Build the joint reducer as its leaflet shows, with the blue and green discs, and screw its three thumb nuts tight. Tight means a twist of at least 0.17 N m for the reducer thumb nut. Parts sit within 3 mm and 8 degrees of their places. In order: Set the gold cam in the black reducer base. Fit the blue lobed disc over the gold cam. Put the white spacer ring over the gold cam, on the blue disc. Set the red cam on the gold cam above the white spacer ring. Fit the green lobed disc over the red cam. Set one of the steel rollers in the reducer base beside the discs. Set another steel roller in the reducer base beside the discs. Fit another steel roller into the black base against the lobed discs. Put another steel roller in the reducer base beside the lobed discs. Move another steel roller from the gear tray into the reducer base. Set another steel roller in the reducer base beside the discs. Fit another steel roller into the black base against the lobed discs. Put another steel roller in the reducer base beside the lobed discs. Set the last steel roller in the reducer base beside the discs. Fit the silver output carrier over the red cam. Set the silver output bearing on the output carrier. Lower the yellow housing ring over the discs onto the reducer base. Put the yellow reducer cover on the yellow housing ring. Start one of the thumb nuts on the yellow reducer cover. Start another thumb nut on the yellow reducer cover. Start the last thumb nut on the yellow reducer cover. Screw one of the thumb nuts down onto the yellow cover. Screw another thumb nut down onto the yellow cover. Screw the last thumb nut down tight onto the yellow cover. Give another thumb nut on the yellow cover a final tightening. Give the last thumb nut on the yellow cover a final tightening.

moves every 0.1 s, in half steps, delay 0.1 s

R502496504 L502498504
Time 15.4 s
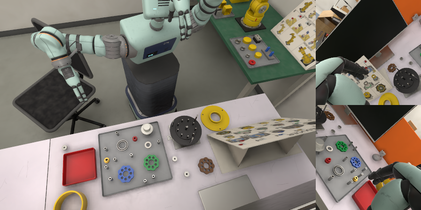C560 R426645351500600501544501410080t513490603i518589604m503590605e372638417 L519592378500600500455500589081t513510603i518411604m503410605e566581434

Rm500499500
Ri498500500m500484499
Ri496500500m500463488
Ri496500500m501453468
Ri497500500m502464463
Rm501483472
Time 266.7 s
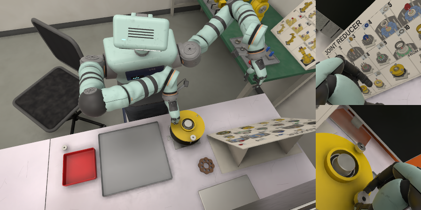C560 R521675333500600501508501400009t514524604i513554605m505538552e455614323 L604649365500600501443500582020t513484605i513438606m505464562e594621457

R496496502498558501500e545428590 L496496502
R496494502500522500500
Rt500513497i502486496
hold
Rt500510497i501490497
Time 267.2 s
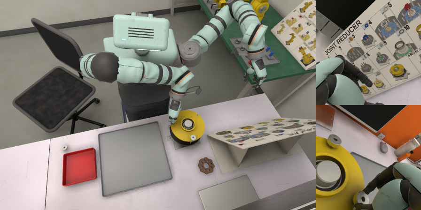C560 R521675333500600500464500407010t514523604i513553605m505538552e464598340 L603649365500600501443500582020t513484605i513438606m505464562e595620457

R497498503500498500500t500504499i500497499
Rt500500499i500501500
Rt500499500i500501500
Rt500498500i500502500
Rt500498500i500502500
Rt500495500i500506500m500500502
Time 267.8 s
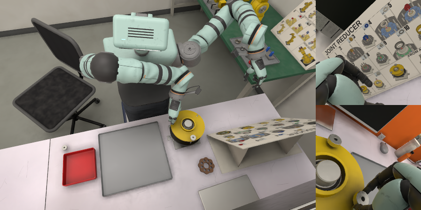C560 R521675333500600500465500407013t514521604i513556605m505538552e464598340 L603649365500600501443500582020t513484605i513438606m505464562e594620457

R498494501t499496500m500499505
R496490500m500498506
R482476499500494500500m500499506
R464462496500488500500i499501500m500500505
R437460490500476500500
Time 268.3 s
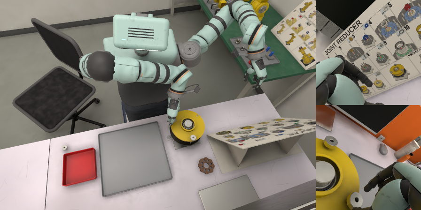C560 R519672333500600500468500405019t513517604i513562606m505536559e462597340 L603649365500600501443500582020t513484605i513438606m505464562e594620457

R418462485500468500500
R408464483500464500500m500500501
R405464482501462502500m500500501e369518462
R406464483499462503500e363530469
R406466483499464503500
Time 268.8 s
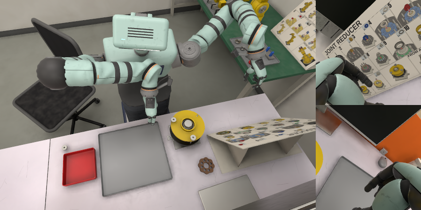C560 R496662328501600500499500400020t513517604i512562606m505536562e431595332 L603649365500600501443500582020t513484605i513438606m505464562e594620457

R408466483501464502500
R406464483501462502500
R405464482501462502500 L498496501500500500500
R405464482501464502500
R408464483501464502500
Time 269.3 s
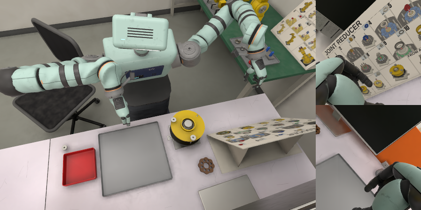C560 R471653323501600500534500406020t513517604i512562606m505536562e391608334 L603649365500600500443500582020t513484605i513438606m505464562e595621457

R412468483499466503500 L499498503
R434482487499474503500
R458498494501482502500
R481502497
hold
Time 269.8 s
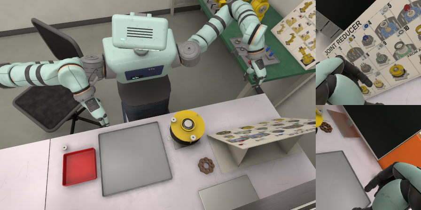C560 R453649320500600500556500417020t513517604i512562606m505536562e368621351 L603649365500600501443500582020t513484605i513438606m505464562e595621457

hold
R499498503
hold
R499490503 L498488505e492480501
R500476504e501484502 L498476505498500501500e482452508
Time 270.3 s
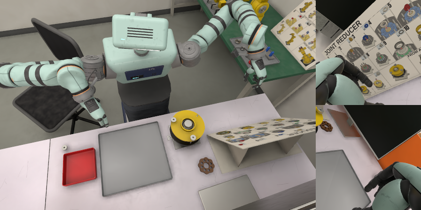C560 R453649319500600500556500417020t513517604i512562606m505536562e368621351 L603649365500600501443499582020t513484605i513438606m505464562e595620457

R499464507497500499500e500470504 L498466505e480432509
R496458506e499458509 L499458507497500499500e485422506
R498450505e501450508 L498450505e489418505
R500444504e502448506 L499444503e491418499
R500448500e502452506 L501448502e497428497
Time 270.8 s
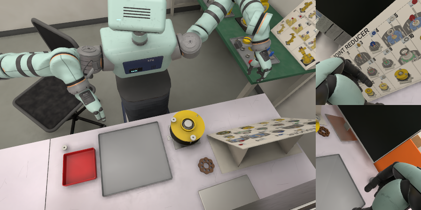C560 R453637321500600499556499417020t513517604i512562606m505536562e368612353 L603637366500600499443501582020t513484605i513438606m505464562e589603460

R499454498e502454506 L500454500e502436499
R499458503e501456506 L498458501e504440498
R499456503e501456506 L499458503e504442498
R499458503e501456506 L499460503e506446498
R499460503e502458506 L499458503e507448497
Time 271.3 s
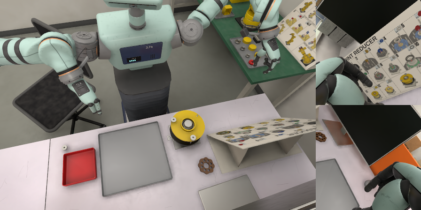C560 R453625320500600499556499417020t513517604i512562606m505536562e368599355 L603625366500600499443501582020t513484605i513438606m505464562e589585460

R500458500e502458506 L498456501e507448497
R500460500e502458506 L500460500e507450497
R498462501e502460506 L501462502e507452497
R498460501e502460504 L498460501e507452497
R500456500e503458503 L498456501e507450495
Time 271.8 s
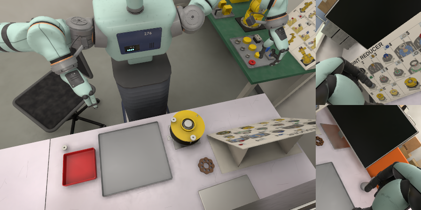C560 R453614320500600499556500417020t513517604i512562606m505536562e368587357 L603614366500600499443501582020t513484605i513438606m505464562e590571460

R500456500e503458503 L500456500e507452495
R499460503e503460503 L501458502500500500500e507454495
R498460501500500500500e503462503 L499460503e505454496
R500458500e503462503 L498458501e504454494
R500464500e503464501 L500462500500500500500e504454494
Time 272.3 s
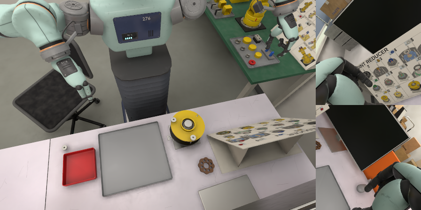C560 R453603320500600500556500417020t513517604i512562606m505536562e369576359 L603603365500600500443500582020t513484605i513438606m505464562e591557459

R500472500500500500500e501468502 L500472500e506456493
R500484500e502480499 L500484500e501470493
Re501496497 L498494501500500500500e498486494
R498498501 L498498501e497498497
R498496501500500500500
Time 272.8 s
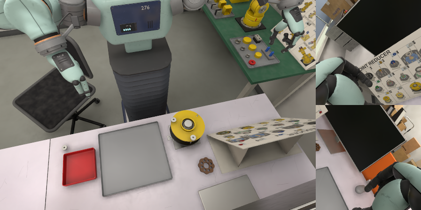C560 R453599320500600500556500417020t513517604i512562606m505536562e369569359 L603599365500600500443500582020t513484605i513438606m505464562e592548458

hold
hold
R490494502500502500500t499498500i500502500
R478498500500506500500
R464530498500510500500
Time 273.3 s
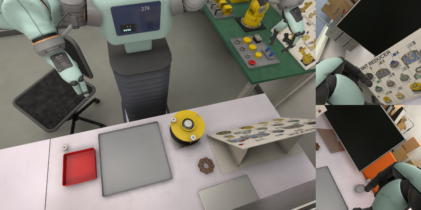C560 R452599319500600500555500417021t513516604i512563606m505536562e369569359 L603599365500600500443500582020t513484605i513438606m505464562e591548458

R453564496500514500500t500499500
R448580494500516500500
R446582495500516500500
R446580495500516500500
R446580495498516501500
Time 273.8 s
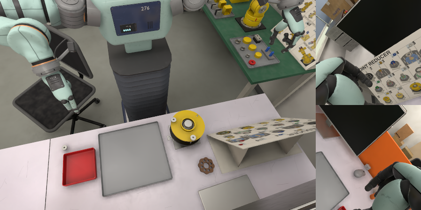C560 R438618317500600501543500410023t513515604i512564606m505536562e361573368 L603599365500600500443500582020t513484605i513438606m505464562e591548458

R446582495498516501500
R446582497500516500500
R446582495500516500500
R446580495500518500500
R448580494498518501500
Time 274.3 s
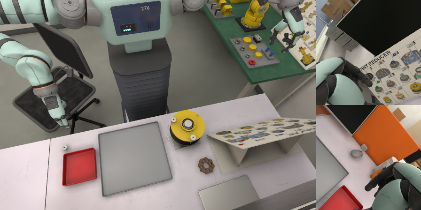C560 R424642315500600501529500404023t513515604i512564606m505536562e356577376 L603599365500600500443500582020t513484605i513438606m505464562e591548458

R448582494498516501500
R448582494500516500500
R448580496500516500500
R446580495498516501500
R446582495498516501500
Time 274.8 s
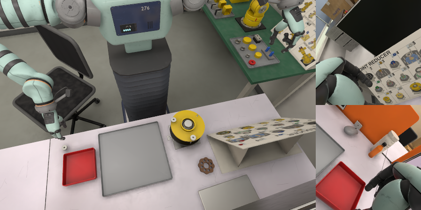C560 R409665314500600501514500401023t513515604i512564606m505536562e355583376 L603599365500600500443500582020t513484605i513438606m505464562e592548458

R448582494500518500500
R448580494500518500500e503540486
R450578495498516501500e503538488
R454574494498514501500
R466558497499510503500
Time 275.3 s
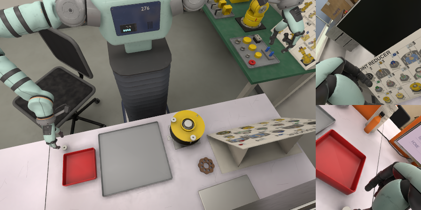C560 R395689312501600500498500400023t513515604i512564606m505536562e355594373 L603599365500600500443500582020t513484605i513438606m505464562e591548458

R480542500499506503500
R494520501
hold
R501496502
hold
hold
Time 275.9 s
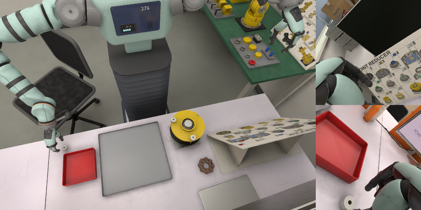C560 R391697311500600500494500400023t513515604i512564606m505536562e356601372 L603599365500600500443500582020t513484605i513438606m505464562e591548458

hold
hold
R503498501
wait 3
R502516504
R503534503
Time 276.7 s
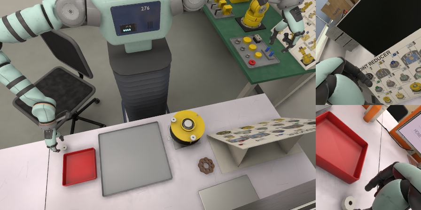C560 R391697311500600500494500400023t513515604i512564606m505536562e356601372 L603599365500600500443500582020t513484605i513438606m505464562e591548458

R503536503499500498500
R501530502
R499516503
hold
hold
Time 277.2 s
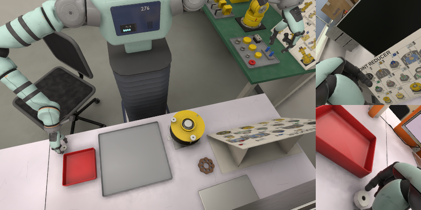C560 R392706312501600500494500400023t513515604i512564606m505536562e357608371 L603599365500600500443500582020t513484605i513438606m505464562e591548458

Rt500503500i500496500
Rt500505500i500494500
Ri500494500
Rt500504500i500494500
Rt500504500i500494500
Ri500494500
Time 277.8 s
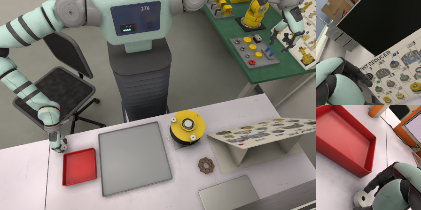C560 R392706312500600500494500400015t513519604i513558606m505536562e357608371 L603599365500600500443500582020t513484605i513438606m505464562e591548458

Rt500504500i501493500
Ri501495498
R501496502t501511497i502488496m500500498
R503492501t502518494i503482492m500500497
R508472503500498500500t502521493i503481493
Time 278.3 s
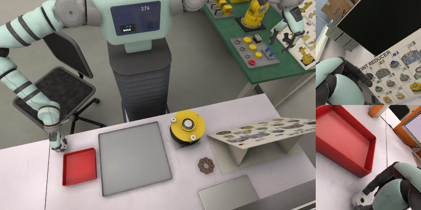C560 R392705312500600500494500400011t513521605i513553605m505537562e357608371 L603599365500600500443500582020t513484605i513438606m505464562e591548458

R520452507500494500500i503480492m500500497
R553452512500484500500i503481493m500500497
R586462518500474500500
R602468520500470500500m500500497
R602470520500470500500e518504471
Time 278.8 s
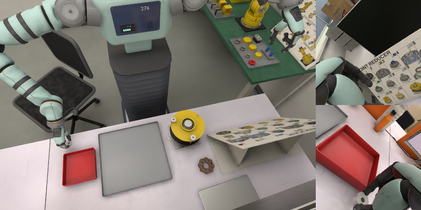C560 R403696314500600500506500400009t513523604i513553605m505537557e357603370 L603599365500600500443500582020t513484605i513438606m505464562e591548458

R602468520500468500500
R603468522500468500500m500500498
R603470522502470499500
R602470520502470499500
R602468520499468498500m500501498e540512455
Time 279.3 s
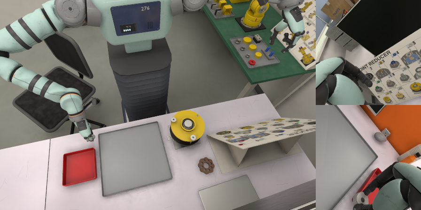C560 R432688319500600500534500406009t513523604i513553605m506537554e363606362 L603599365500600500443500582020t513484605i513438606m505464562e591548458

R603468522499468498500e547510452
R603468522500470500500
R602468520500470500500
R600470521500468500500
R600470521500468500500
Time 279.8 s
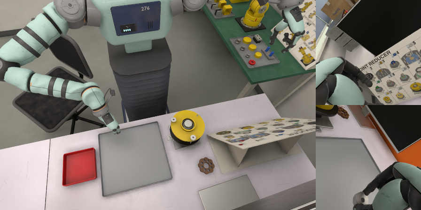C560 R460680324500600500560500420010t513523604i513553605m506538552e376610349 L603599365500600500443500582020t513484605i513438606m505464562e591548458

R603468522501470497500e576496453
R603468522501470497500
R600468521500468500500
R600468521500468500500
R600468521499470498500
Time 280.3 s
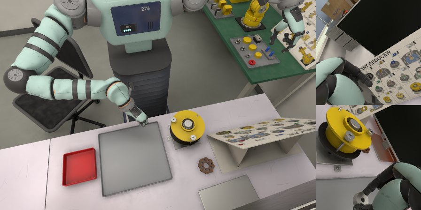C560 R489673329499600500581501442010t513523604i513553605m506538552e398609336 L603599365500600500443500582020t513484605i513438606m505464562e591548458

R600468521499470498500
R600468521499470498500
R600468521499470498500
R600468521499468498500
R600468521499468498500
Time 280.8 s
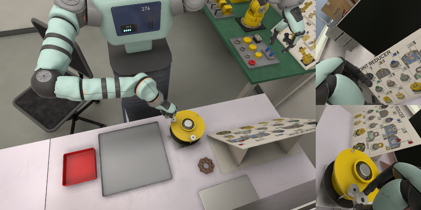C560 R517665335499600500595500468010t513523604i513553605m506538552e423605331 L603599365500600500443500582020t513484605i513438606m505464562e591548458

R600470521499470498500
R597478520499472498500
R583508517501474497500
R565540514501480497500
R535552507499488498500
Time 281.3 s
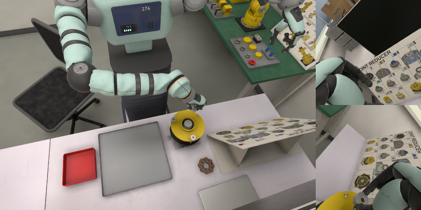C560 R544661340499600500600501496010t513523604i513553605m506538552e449604335 L604599365500600500443500582020t513484605i513438606m505464562e591548458

R512546502
R500526500
R496508500
hold
hold
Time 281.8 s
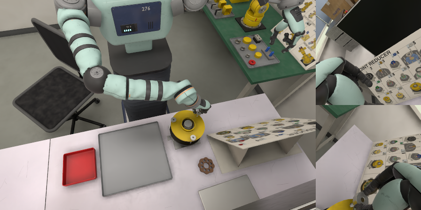C560 R550671341500600500600500502010t513523604i513553605m506538552e455611339 L603599365500600500443500582020t513484605i513438606m505464562e591548458

hold
hold
R496496502
R494496502
hold
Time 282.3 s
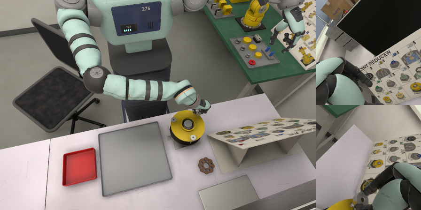C560 R550671341500600500600500502010t513523604i513553605m506538552e455611339 L603599365500600500443500582020t513484605i513438606m505464562e591548458

hold
hold
R498504501
R498510501
R498512501
R498510501
